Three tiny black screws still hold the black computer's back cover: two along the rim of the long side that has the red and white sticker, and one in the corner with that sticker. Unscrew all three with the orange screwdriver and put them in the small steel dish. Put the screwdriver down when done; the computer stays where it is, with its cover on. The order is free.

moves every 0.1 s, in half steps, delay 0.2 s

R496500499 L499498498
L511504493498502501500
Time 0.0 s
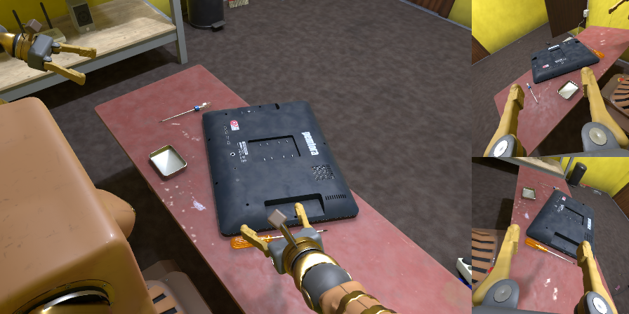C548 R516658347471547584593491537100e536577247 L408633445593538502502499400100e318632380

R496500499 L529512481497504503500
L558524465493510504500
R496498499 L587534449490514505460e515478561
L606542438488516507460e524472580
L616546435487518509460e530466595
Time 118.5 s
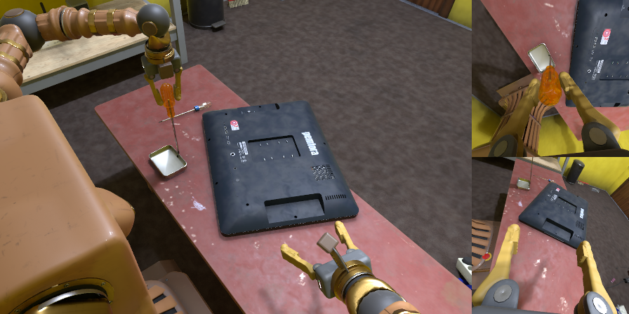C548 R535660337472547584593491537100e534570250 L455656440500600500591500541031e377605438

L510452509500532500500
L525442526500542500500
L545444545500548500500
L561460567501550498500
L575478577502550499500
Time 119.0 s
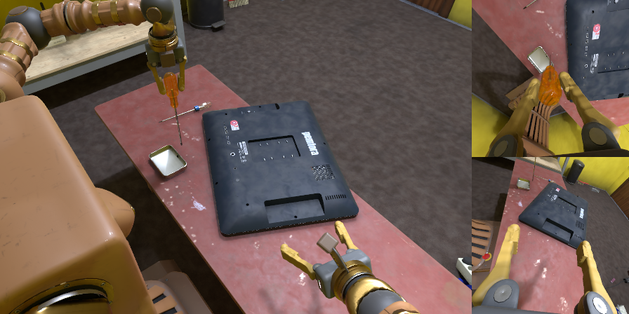C548 R535660337472547584593491537100e534570250 L458649443500600500597500524031e380604438

L585492586502550499500e621500495
L589496587504550499500e631502487
L584498588505550497500
L581498585505550497500
L570500573505550497500
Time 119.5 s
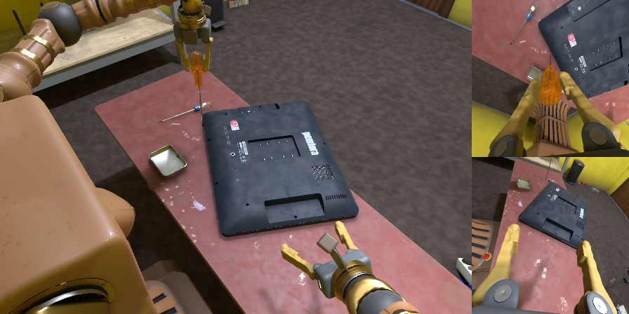C548 R535660337472547584593491537100e534570250 L473645458500600499600500492031e398602439

L559500560504550499500
L542500542504550499500
L525500526504548499500
L510500516502534499500
hold
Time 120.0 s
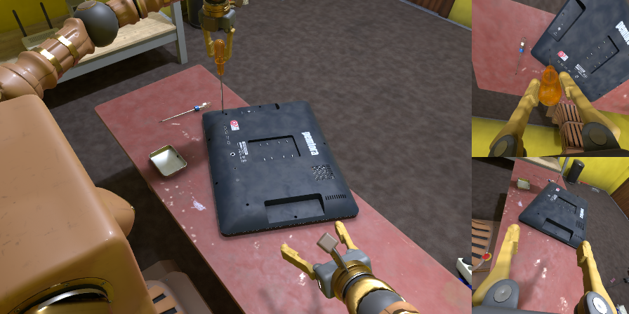C548 R535660337472547584593491537100e534570250 L488645474501600500589499455031e421599433

hold
hold
hold
L494506492
L493514494500508500500
L495514490502542501500
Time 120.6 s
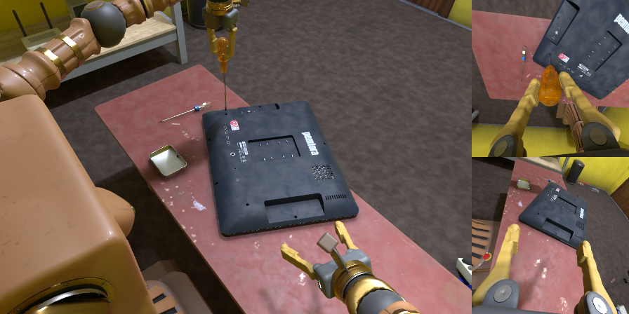C548 R535660337472547584593491537100e534570250 L490645476501600501583499445031e425598431

L494508492502582501500
L494502492502612501500
L492500491502626501500
L492498491502630501500
L492498491502632501500
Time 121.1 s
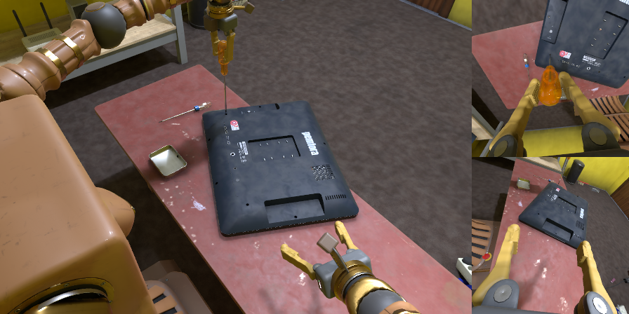C548 R535660337472547584593491537100e534570250 L490647476501600501559500419031e425599431

L494498492501632502500
L494498492501632502500
L497496491501632502500
L492496491502632501500
L492498491502632501500
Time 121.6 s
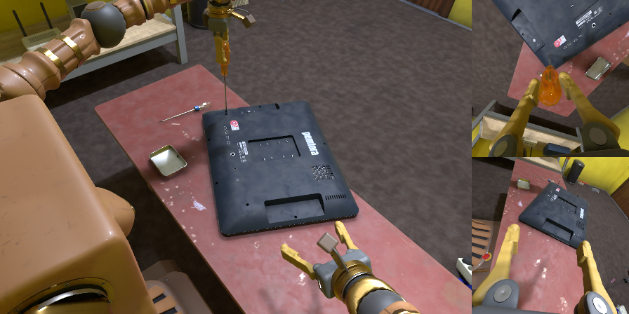C548 R535660337472547584593491537100e534570250 L490647476501600501470501405031e425598431

L490500491502632501500
L493500496499632502500
L494498492501632502500
L497498491501632502500
L492498491502632501500
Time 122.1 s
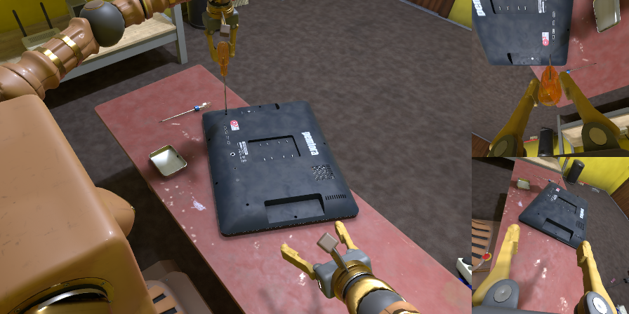C548 R535660337472547584593491537100e534570250 L490647476501600501409502459031e425598431

L490498491502632501500
L490498491502626501500
L492498491502590501500
L493498494500550500500
hold
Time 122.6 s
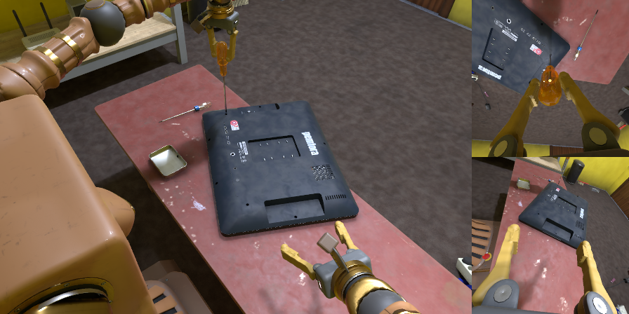C548 R535660337472547584593491537100e534570250 L490647476501600501418500557031e425597431

hold
hold
hold
L492502493
L490504493
L490510493
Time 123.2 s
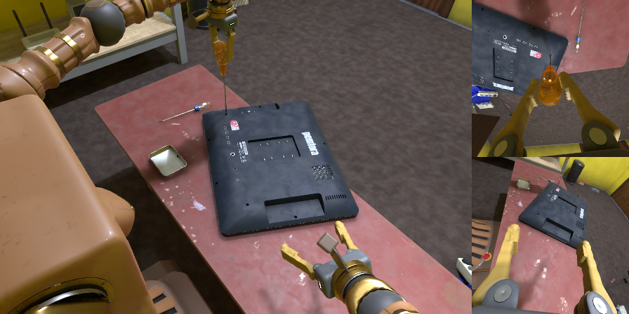C548 R535660337472547584593491537100e534570250 L490647476501600501432500573031e425597431

L490514493
L492518491
L492518491
L494512492
hold
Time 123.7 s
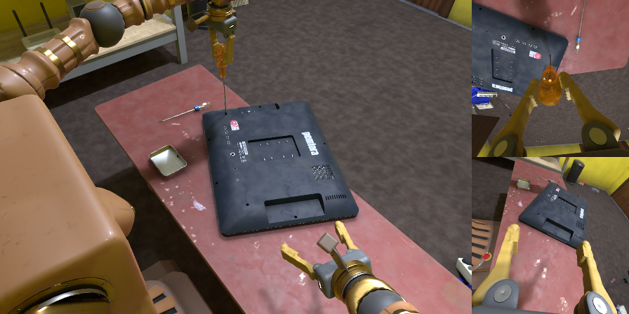C548 R535660337472547584593491537100e534570250 L490649476501600501432500573031e425598431

hold
hold
hold
hold
hold
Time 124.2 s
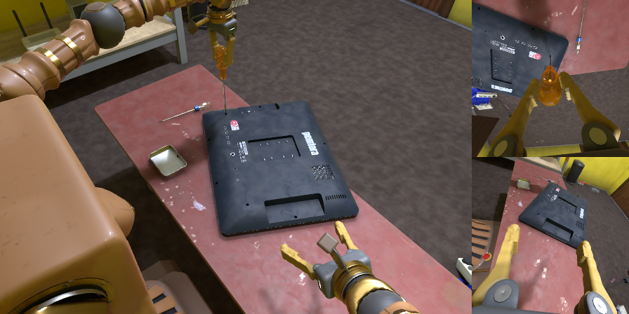C548 R535660337472547584593491537100e534570250 L490651476501600501432500573031e425599431

L492504493
hold
L494506492
L494506492500492500500
L497506491500454500500e541516481
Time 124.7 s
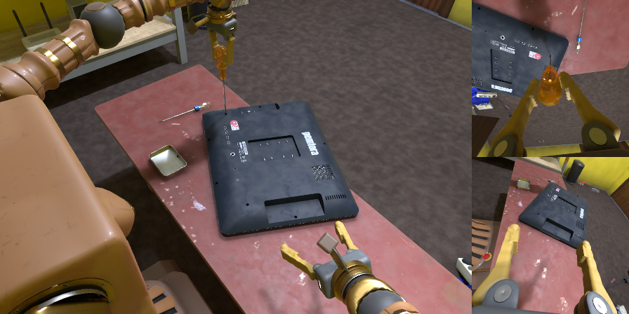C548 R535660337472547584593491537100e534570250 L490651476501600501432500573031e424599431

L497506491500410500500e544518480
L495506494498374499500
L492506491499358498500
L492506491499354498500
L492506493499352498500
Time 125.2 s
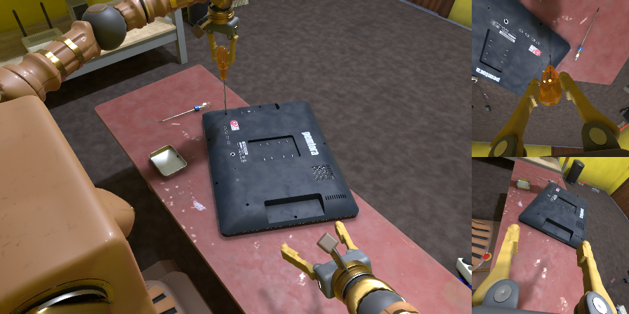C548 R535660337472547584593491537100e534570250 L490651476500600501409500542031e426600431

L494506492499352498500
L492506491499352498500
L492506491499352498500
L492506493499352498500
L492506493499350498500
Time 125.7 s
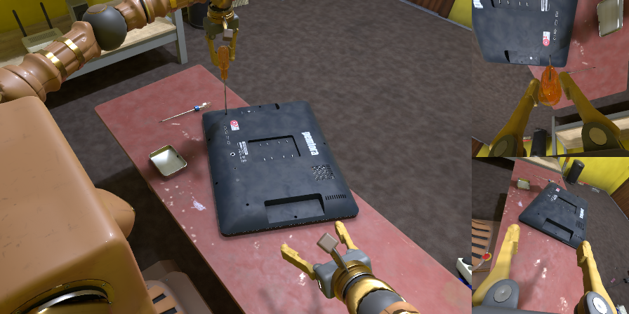C548 R535660337472547584593491537100e534570250 L490651476501600501417501444031e425600431

L495506494498350499500
L495506494498350499500
L493506494498352499500
L491506489501352498500
L491506489501352498500e528518490
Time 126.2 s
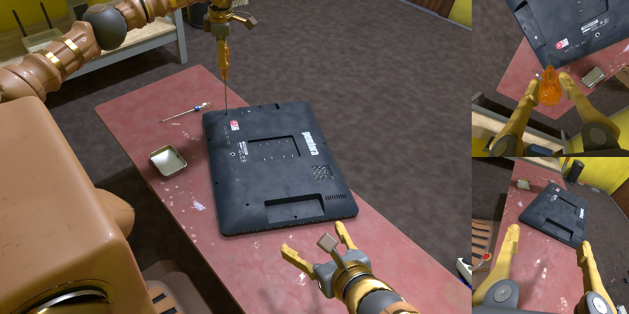C548 R535660337472547584593491537100e534570250 L490651476501600500508500400031e426600431

L490506493499352498500
L493506494498350499500
L495506494498350499500
L494506492498350499500
L490506491499350498500
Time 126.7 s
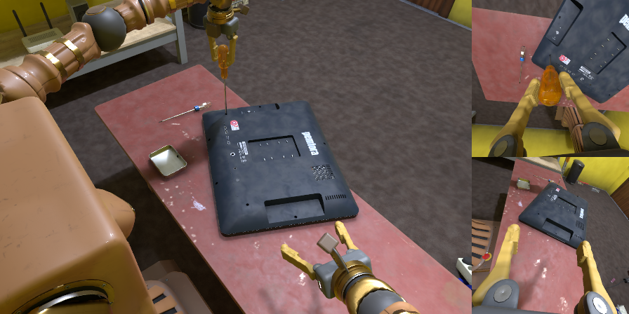C548 R535660337472547584593491537100e534570250 L490651476501600501590499456031e425601431

L490506493499350498500
L490506491499352498500
L494506492498352499500
L494506492498352499500
L494506492498352499500
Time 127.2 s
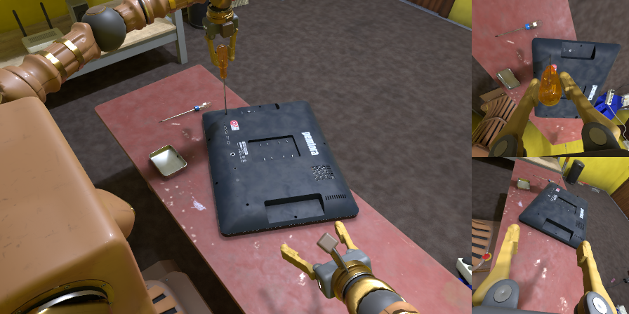C548 R535660337472547584593491537100e534570250 L490651476501600501583498556031e425601431

L494506492498352499500
L490506491499360498500
L490506491499398498500
L492506493498442499500
hold
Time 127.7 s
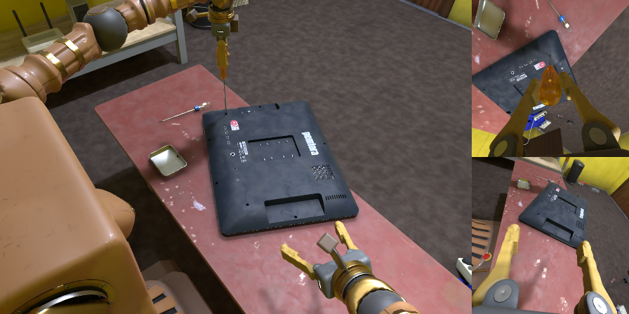C548 R535660337472547584593491537100e534570250 L490651476501600501494499600031e426601431

hold
hold
hold
hold
hold
